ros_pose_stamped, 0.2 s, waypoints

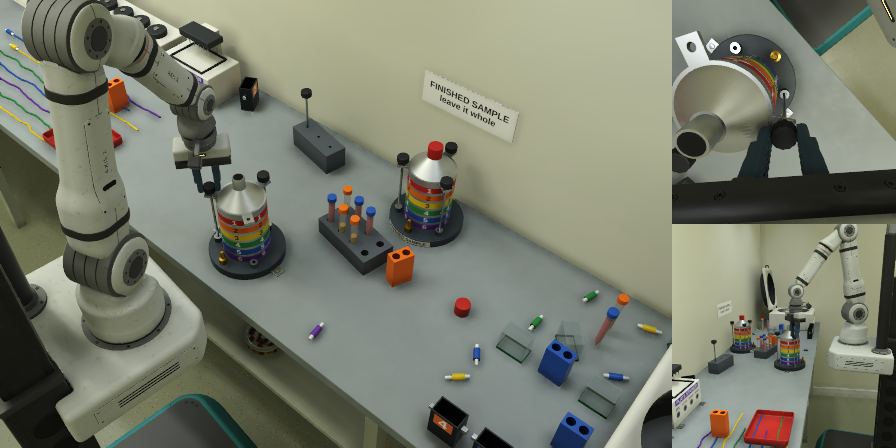R 349 138 193, 2 1 -100, -83 56 -1, 25. Base. Camera -170 -842 1203, 46 51 -72, 75 -67 0
pose: {position: {x: 0.3493, y: 0.1384, z: 0.1933}, orientation: {x: -0.470, y: 0.883, z: 0.001, w: 0.012}}
gripper: {position: 0.0251}
base: {forward: 0.0000, left: 0.0000, turn_left: 0.000}

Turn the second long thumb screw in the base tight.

pose: {position: {x: 0.3488, y: 0.1384, z: 0.1937}, orientation: {x: -0.327, y: 0.945, z: -0.001, w: 0.012}}
gripper: {position: 0.0152}
base: {forward: 0.0001, left: 0.0001, turn_left: -0.001}
